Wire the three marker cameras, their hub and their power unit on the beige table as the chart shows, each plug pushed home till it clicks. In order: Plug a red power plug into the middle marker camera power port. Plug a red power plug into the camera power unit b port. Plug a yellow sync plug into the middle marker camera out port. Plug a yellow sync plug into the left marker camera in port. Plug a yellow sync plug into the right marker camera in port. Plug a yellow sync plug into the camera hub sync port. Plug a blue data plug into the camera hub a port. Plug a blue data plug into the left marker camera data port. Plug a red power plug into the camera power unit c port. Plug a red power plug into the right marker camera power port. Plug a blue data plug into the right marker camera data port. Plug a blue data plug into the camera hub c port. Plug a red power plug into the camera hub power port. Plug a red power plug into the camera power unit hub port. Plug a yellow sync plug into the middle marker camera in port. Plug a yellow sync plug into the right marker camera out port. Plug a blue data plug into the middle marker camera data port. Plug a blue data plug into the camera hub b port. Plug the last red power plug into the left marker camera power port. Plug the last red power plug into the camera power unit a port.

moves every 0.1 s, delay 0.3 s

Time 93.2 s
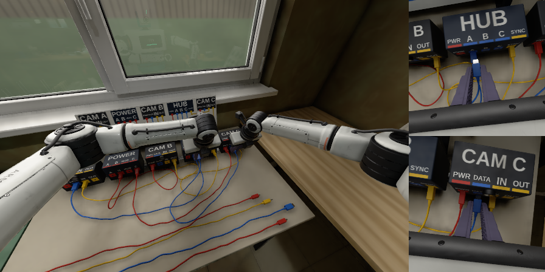C541 R537632373488592537595500530017e586549289 L491622352488592537595500531017e428555304

R499499503
R498500504
R498500505
R497499506
R498499507
R498499508
R497500509
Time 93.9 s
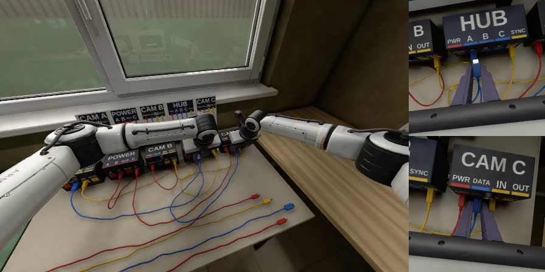C541 R536632375488592537595500530017e584550290 L491622352488592537595500531017e428555304

R497500511
hold
R499500505
R500500503
R500499501
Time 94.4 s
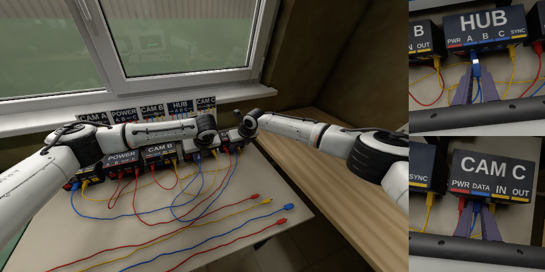C541 R536632377489593535595500531017e581551291 L491621352488592537595500531017e428555304

R501499499
Re503495499
R500499499
hold
hold
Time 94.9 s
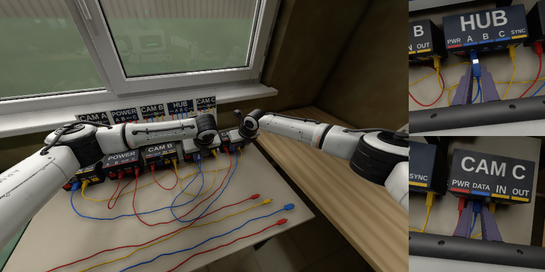C541 R536632376488592537595500531017e583550290 L491622352488592537595500531017e428555303

R501499498500500500515
R501499498500500500506
hold
hold
R500500500
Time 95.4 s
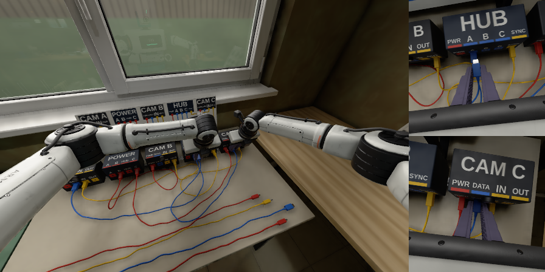C541 R536632376488592537595500530023e583550290 L491622352488592537595500531017e428555303

hold
R500499500
R501491496
R504481492
R516472489
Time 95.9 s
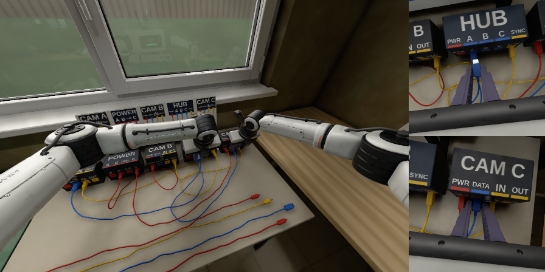C541 R536632376488592537595500530023e583549290 L491622352488592537595500531017e428556304

R527471488 L503500501
R539479491 L516502507
R543489495e527493485 L530505514
R529497497 L532513518
L525519519
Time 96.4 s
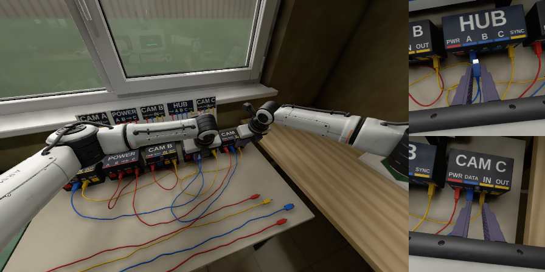C541 R547619371488592538595500530023e597543285 L494622354488592537595500531017e431556304

L513521516501501500500
L503518511
L499511506
hold
hold
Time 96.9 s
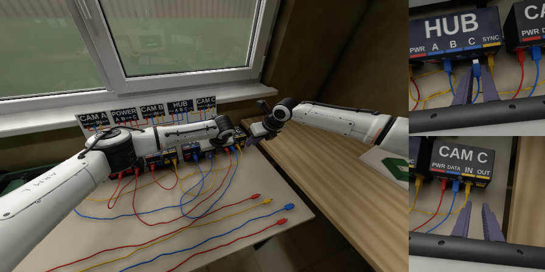C541 R554618370488592537595500531023e601541282 L504630362487592537595501531017e446558303

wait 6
L500499501
L499499503
L498499505
L498500505
L498499506
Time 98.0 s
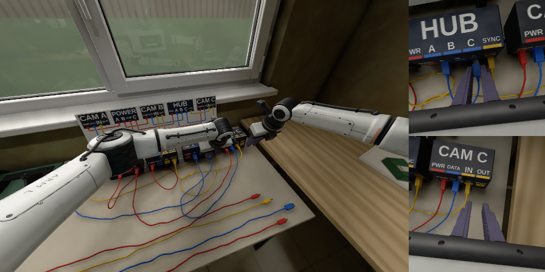C541 R554618370488592537595500530023e601541282 L504631363488592537595500531017e446560303

L498499506
L498500508
L497500509
L496500511
hold
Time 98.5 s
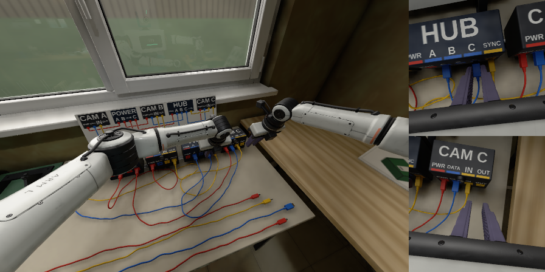C541 R554618370488592537595500530023e601541282 L503631365488593536595501530017e447559303

L498500505502500500500
L499500502
L500500499
L500500498e497498500
L501499497e498497500
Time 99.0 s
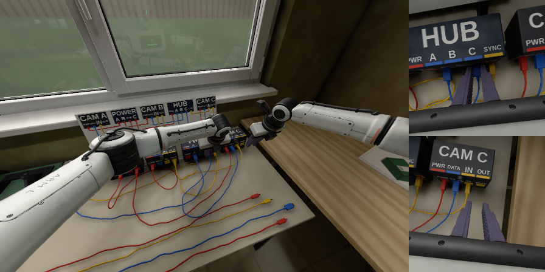C541 R554618370488592537595500530023e601541282 L503631366488593536595500531017e448559303

Le500498500
hold
hold
L500499500500500500500
hold
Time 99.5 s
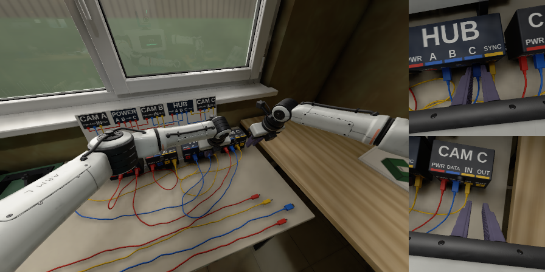C541 R554618370488592537595500530023e601541282 L503632366488592537595500531017e447559303

hold
hold
L500500500
hold
hold
hold
L500500500500500500514
L500500500500500500506
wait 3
R504499492500502500500 L501493496
R509498480500505500500 L502483491
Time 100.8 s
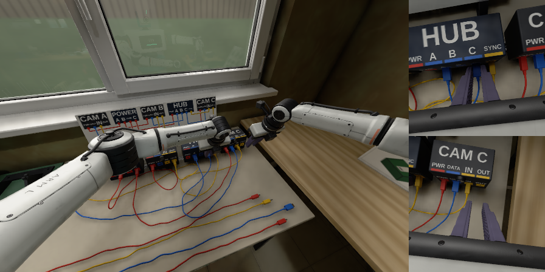C541 R554618370488592537595500530023e601541282 L503632366488592537595500531031e447560303

R512498476500510500500 L498476487500496500500
R511499478500514500500 L491475484499492500500
R509499481500517500500 L480480484499489500500
R508498481499518500500 L471486484500488500500
R509498481499517500500 L466492484500488501500e474496501
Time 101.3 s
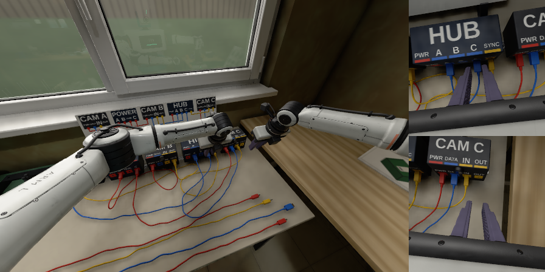C541 R557618363491592538597500522023e606540278 L503626362487592537595500533023e445557304

R510499481500517500500 L464495485499488501500
R509499481500518500500e505494495 L464497486499487500500
R509499481499518500500e503495497 L463498486499487500500
R509498481499517500500e502497498 L463498486499488501500
R509499481499517500500e503498497 L464499486500488501500
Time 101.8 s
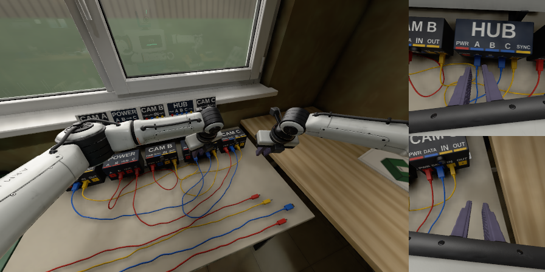C541 R563617351505592539599500486023e611537273 L486618353479592533584500554023e428555304

R509499481500518500500e503498497 L464499486500488500500
R509499481500518500500 L464498486499488500500
R509498481500517500500 L464497486499488500500
R509499481499517500500 L464498486499488501500e476497492
R509499481499518500500e500498500 L464498486500488501500e475490492
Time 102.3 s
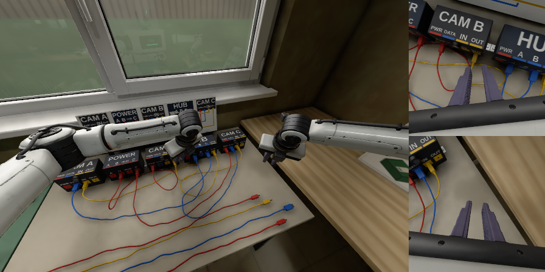C541 R568617342517592536590500457023e613537272 L468618346473592528571499571023e415556301

R509498481500518499500 L465498486500488500500e473489489
R509498481500517499500 L465498486499488500500
R509499481499517500500 L464498486499488501500
R509499481499518500500 L464498486499488501500
R509498481500518500500 L464498486500488500500
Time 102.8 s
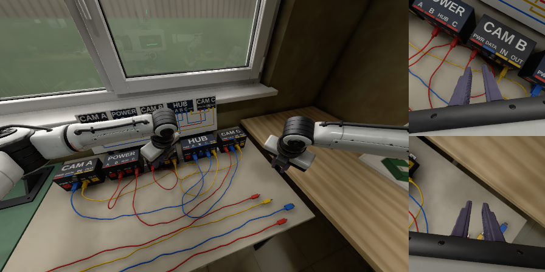C541 R573615331528592528571500429023e614535271 L448616338467592521553499585023e400552295

R509499481500517500500 L464498486500488500500
R509499481499517500500 L465498486500488500500
R509499481499517500500 L465498487499488500500
R509498481500517500500 L465498487499488501500
R509498481500518500500 L465498487500488501500
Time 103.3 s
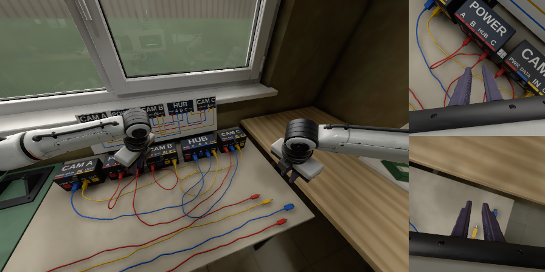C541 R578614320536592516541500409023e616536269 L426615330463592512530500595023e384551283

R509499481500518500500e503498496 L466498487500489500500e482492479
R506499487500512500500 L477498490500493500500
R503499495 L491499496500497500500
hold
hold
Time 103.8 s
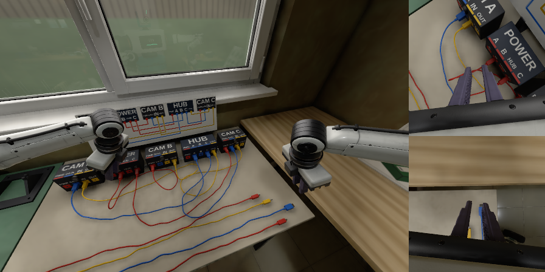C541 R582614310538592505511500401023e618536266 L408614323462592504510500599023e375549274

hold
B498500506
B493500519
R499500500 B486500535
L499499499 B481499549
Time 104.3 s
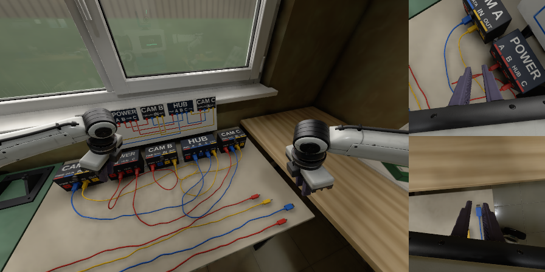C541 R583613309539592503507500400023e618536266 L406613322461592503508500600023e374549272

R499499500 L499499498 B477499559
L499500499 B475498566
R499500500 L499500500500499500500 B474498567
L500500500 B475499564
B479499556
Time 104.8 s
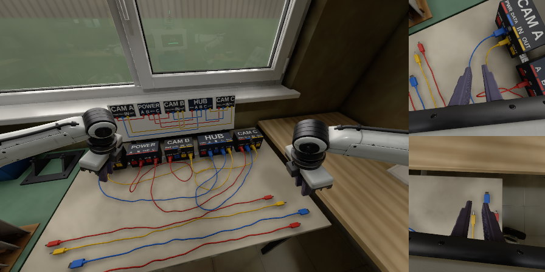C541 R583613309539592503507500400023e618536266 L406613322461592503508500600023e374548272

B483499545
B489499530
R501500500 L501500501 B495500514
R502500500 L502500502
hold
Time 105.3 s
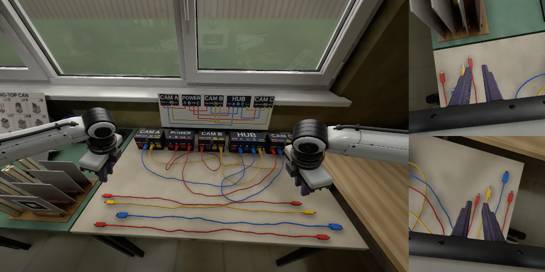C541 R583613309539592503507500400023e618536267 L406613322462592503507500600023e374549272

L500500500500501500500
hold
hold
hold
R505516499500504500500 L500516500
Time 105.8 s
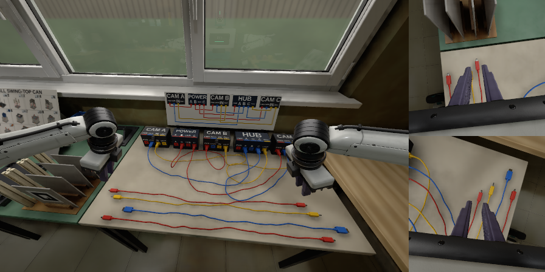C541 R583613309539592503507500400023e618536266 L406613322461592503507500600023e374549272

R510532497500508500500 L500532499
R511538497500510500500 L501537499
R510533498500509500500 L500532499
R506520499500505500500 L500519500
L500507500
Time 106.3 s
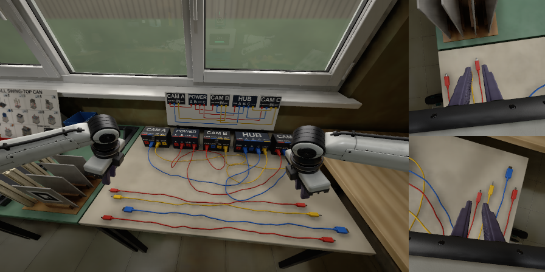C541 R586622308539592500499500400023e618541266 L406622322461592503507500600023e375553272

R500500500
hold
R501501500 L500501500
R504510500 L496509501
R508519499e501505498 L492518502500501501500
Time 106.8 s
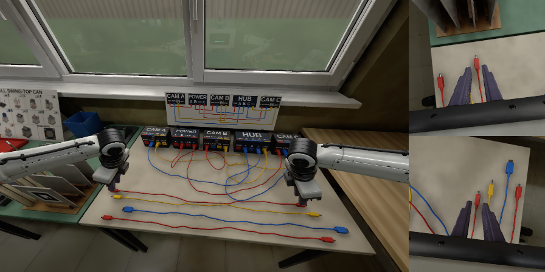C541 R588630308539592497493500400023e618544266 L406630322461592503508500600023e375554272

R508520499e501505498 L491520503
R506516499e501505498 L494516502
R505512499e501505498 L495512501
R504508500e501502499 L497508501
R502504500 L498504501
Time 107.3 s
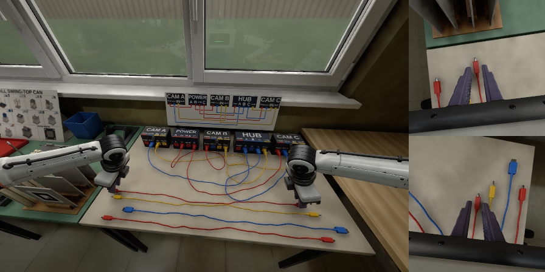C541 R591637307539592497493500400023e618547265 L403637323461592503508500600023e375557272

L499501500
hold
hold
R500500500500500500477 L500500500500500500477
hold
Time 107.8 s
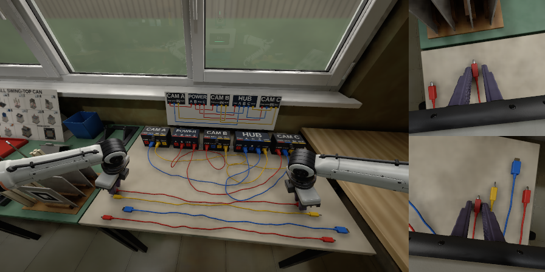C541 R592640307539592497493500400023e619547265 L402639323461592503508500600023e375557272

hold
hold
hold
hold
R499498500 L502498500
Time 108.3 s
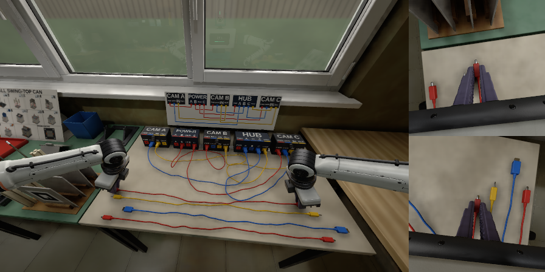C541 R592640307539592497493500400012e619547265 L402639323461592503508500600012e375557272

R493486501500497500500 L508486501500503500500
R487474504500493500500 L515473502500507500500
R483473508500489500500 L520471505500512500500e503490507
R481477513500485500500 L524477510500516500500e506490511
R480482518500482500500 L527483515499518500500e510496514
R480487520500482500500 L529487517499518500500e512500515
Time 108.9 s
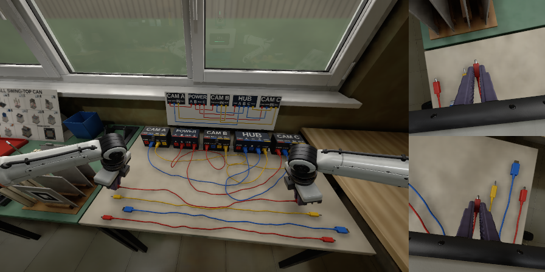C541 R589632309539592501500500400012e619545265 L407632324461592507516500599012e375556272

R480491523500482500500 L530491519500518500500e513498516
R480494525500482500500 L530495520500518500500e513499515
R480496525500482500500 L530497522500518499500
R480498525500482500500 L530499522501518499500
R480499526501482500500 L529499522501518500500
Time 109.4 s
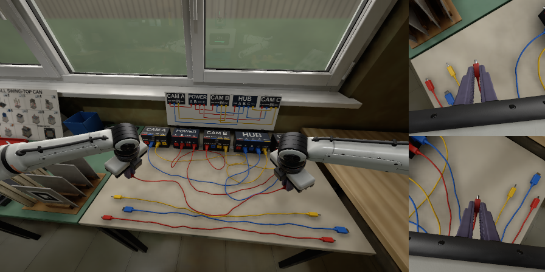C541 R578624319537592513533500406012e614540271 L422624332465592519548501588012e381553280

R480499526501482500500 L529500522500518500500
R481500526500482500500 L529500522500518499500
R481500527500482500500e487497510 L529500522501518499500
R481499526501482501500 L530499522501518500500
R481499526501482501500 L530500521500518500500e517497512
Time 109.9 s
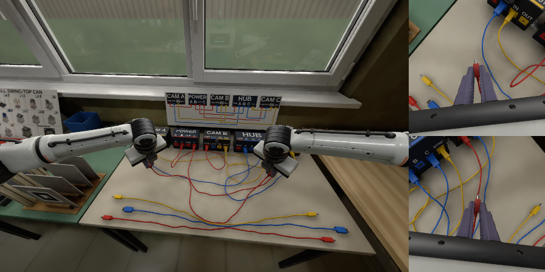C541 R566624335530592525566499425012e606540279 L440624346475592530577501563012e391554289

R481500526500483500500 L529500521500518500500
R480501526500483500500 L529500522500518499500
R481501526500482500500 L529501522500518499500
R482502526501482500500 L529501522501518500500
R482503527501482501500 L528503523501518500500
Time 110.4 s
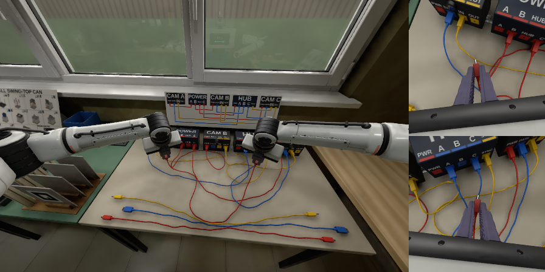C541 R556623348520592533586500448012e600539282 L455623357485592536593501536012e399553294

R482506527501482501500 L527505523501518499500
R485509526500483500500e484505508 L525510523500517499500
R487512524500485500500 L521514522500515500500
R492515519501491500500 L514516517501509500500
R497516513 L506517512501503500500
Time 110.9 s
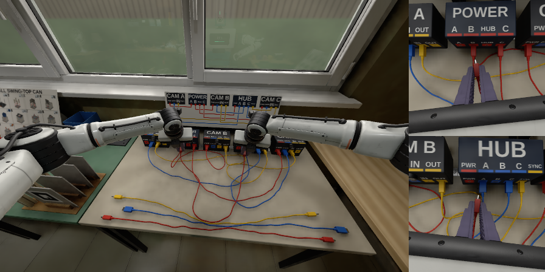C541 R545627364507592538599500483012e591543287 L471627371500592539600500500012e412555300

R499509506 L501510506
hold
R500500500
L500500500
R500501500
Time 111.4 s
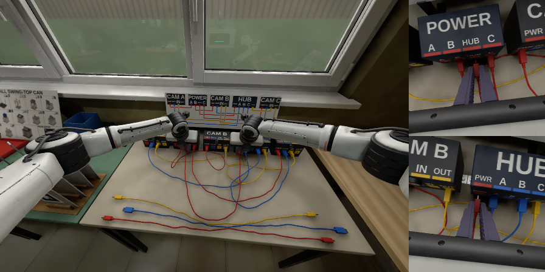C541 R543633371504592539600500491012e586548289 L475633376503592539600500491012e418559301

R501501501 L500500501
R502500502 L500500503
R501500503 L500500504
R501500504 L501500505
R501500505 L500500505
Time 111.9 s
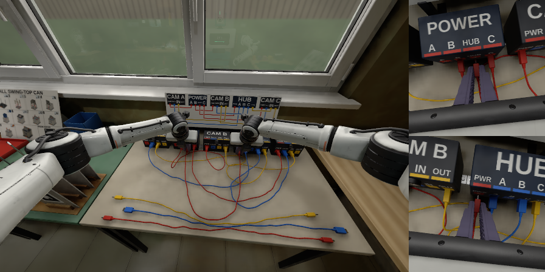C541 R543633371504592539600500491012e586548289 L475633377503592539600500492012e418559301

R501500506 L500500505
R501500506500500500500 L500501506
R501500507 L501501507
R501500508 L501501507
R501500509 L501501508
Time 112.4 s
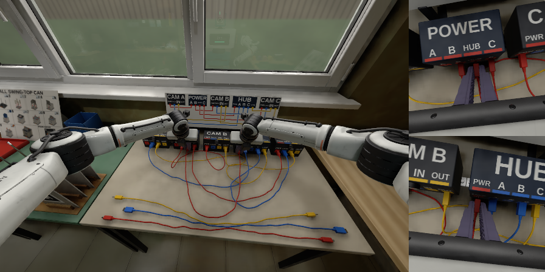C541 R544634373503592538600500491012e585549290 L476633379503592538600500491012e420559302

R501500510 L501501510
R501500510 L501501510
R501500506 L500501506
R501500504 L500501503
R501500501 L500501501
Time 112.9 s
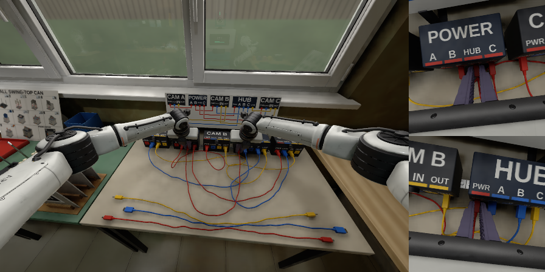C541 R544633375503593537600500491012e583550291 L476633381503593538600500492012e422559302

R500500499 L500501498
R500500498 L500500497
hold
hold
L500499500500500500500
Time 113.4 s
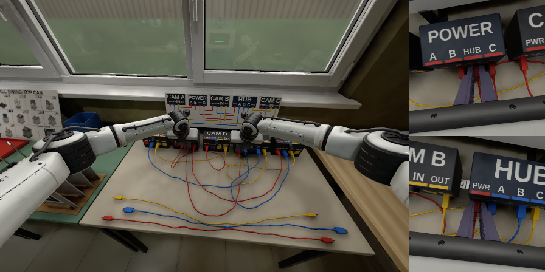C541 R544633374503592539600500491012e584549290 L476633380503592539600500492012e421559301

hold
hold
hold
R500500498499500500515 L500499499500500500514
R500500498499500500511 L500499499500500500511
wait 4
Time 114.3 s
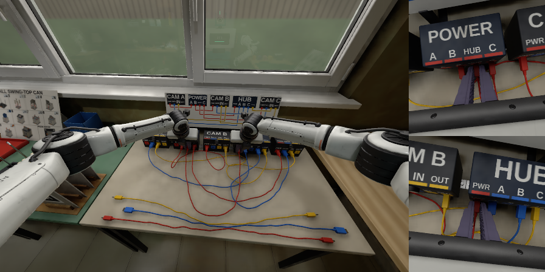C541 R544634374503592539600500492022e584549290 L476633380503592540600500491012e420559301

R500499499 L500500500
R500491496 L499492495499500500500
R500481492500501500500 L499483490499499500500
R503476484500507500500 L494477484500493500500
R508477477500513500500 L488477479500486500500
